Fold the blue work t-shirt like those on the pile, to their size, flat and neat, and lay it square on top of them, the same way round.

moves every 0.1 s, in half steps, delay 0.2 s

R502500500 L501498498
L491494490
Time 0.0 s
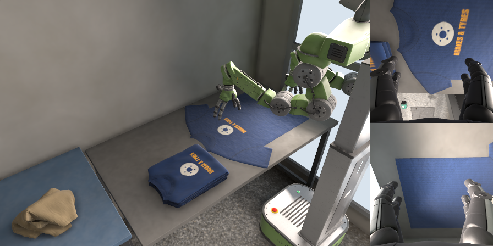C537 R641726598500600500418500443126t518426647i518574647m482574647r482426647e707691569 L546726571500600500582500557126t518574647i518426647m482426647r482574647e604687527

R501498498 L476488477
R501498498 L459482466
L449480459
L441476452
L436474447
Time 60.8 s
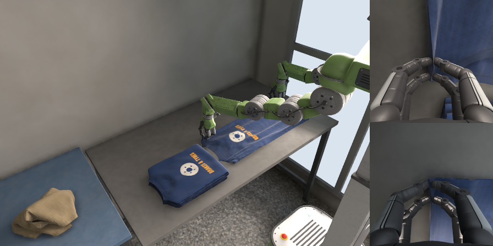C537 R641769658495600507557509418000t518490645i518506643m482508644r482492645e676685586 L516769571495600507557509418000t518510645i518494643m482492644r482508644e573684515

hold
hold
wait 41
R501496498r500520490 L500494500
R500494500502500501500t500510496i500490496m500487494r500514494 L499494502502500501500t500491496i500510496m500513494r500487494
R499492502t500499499i500503500m500500499r500500499 L499492502t500501500i500498501m500500499r500500499
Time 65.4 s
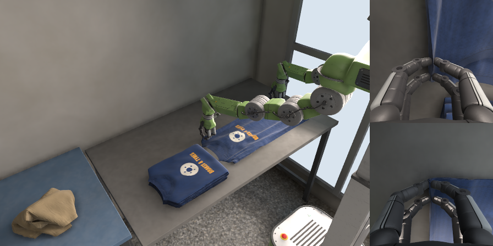C537 R641769658495600507557509418000t518490645i518506643m482508644r482492645e676685586 L516769571495600507557509418000t518510645i518494643m482492644r482508644e573683515

R499494502502500501500t500495501i500509503m500506502r500494502 L500494500502500501500t500506502i500491503m500493502r500507502
R497494503502500501500t500489501i500516503m500514502r500487502 L499492502502500501500t500512501i500484503m500486502r500514502
R498496500t500494501i500510503m500509502r500491502 L500496502502500501500t500506501i500490502m500491502r500508502
R499492502502500501500t500493501i500509501m500509501r500491501 L499494502502500501500t500507500i500491501m500492501r500508501
R499494502503500503500t500498500i500503500m500503500r500497500 L500494502502500501500t500503500i500497500r500503500
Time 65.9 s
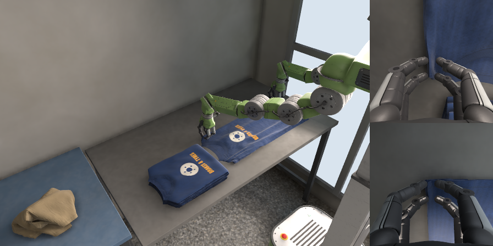C537 R640768660494599509557511419021t518481647i518518646m482518646r482482647e676684586 L515768573494599509557511419022t518519646i518482646m482482646r482518646e573683515

R499494502t500493500i500507500m500507500r500493500 L499494502502500501500t500507500i500493500m500493500r500507500
R499494502502500501500t500498500i500502500m500502500r500498500 L500494502502500501500t500502500i500497500m500497500r500503500
R498494500t500494500i500506500m500507500r500493500 L500494502502500501500t500506500i500493500m500493500r500507500
R500494498502500501500t500498500i500502500m500503500r500497500 L502492500502500501500t500503500i500497500m500497500r500503500
R501478498t500493500i500507500m500507500r500493500 L501478498t500508500i500493500m500492500r500508500
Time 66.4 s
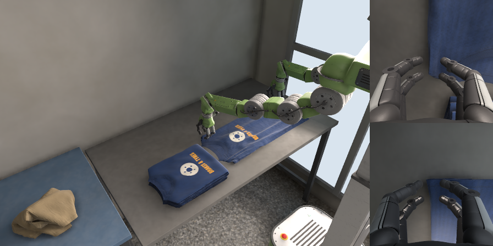C537 R639767661492599511557513419033t518475647i518525647m482524647r482475647e676684587 L514767574493599511557513419035t518525646i518475647m482475647r482525646e573683515

R503462495500500500500t500493500i500507500m500507500r500494500 L503464495500500500500i500494500
R505448495498498499500 L505452495498502499500
R506446490495496497500t500498500m500503500r500497500 L506446492495504497500
R507442484495494495500 L512440489493506497500
R507440476492490494500 L516442482491510496500
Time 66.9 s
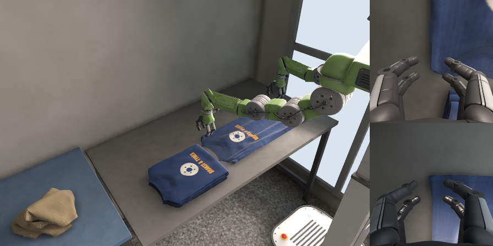C537 R640758661492599510558512419050t518467647i518533647m482533647r482468647e677683585 L514758574493599510556512418050t518533646i518467647m482467647r482533646e574682514

R506440466492486494500 L523442476493512496500
R508444457492486494500 L528442471492514494500
R509450451492488494500 L533448466492514494500
R510454448492488494500 L535454465493512496500
R508464449493490496500 L535464465493510496500
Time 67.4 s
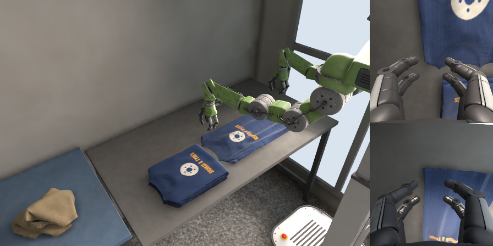C537 R641744652497600504566505425050t518467647i518533647m482533647r482467647e677682580 L520744568497600504547505412050t518533646i518467647m482467647r482533646e578681511

R508472455495492497500 L530472470493508497500
R504486472 L518484481495504497500
R502494489498498499500
hold
hold
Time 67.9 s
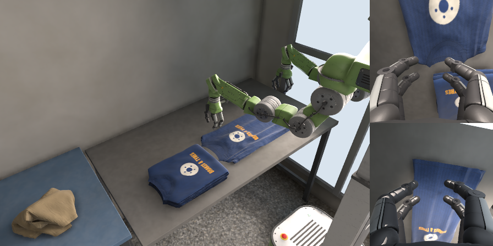C537 R643738644499600501570501429050t518467647i518533647m482533647r482467647e679682575 L526738562500600501542501409050t518533646i518467647m482467647r482533646e581681508

hold
hold
R503494497 L503492497
R503482497e497476505 L501480498e497488505
R501464498e497460505 L502464500e497472505
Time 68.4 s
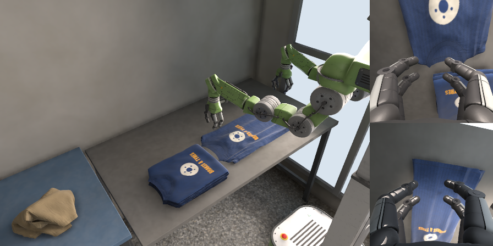C537 R643738644499600500571501429050t518467647i518533647m482533647r482467647e679682575 L526738563500600500542500409050t518533646i518467647m482467647r482533646e581681508

R501450498e497452505 L502450500e497456505
R501448498e497452505 L503448497e499452502
R501450498e497450505 L501450498e499450502
R501450498e497450505 L501452498e497450503
R501454498e497454505 L501454498e497452503
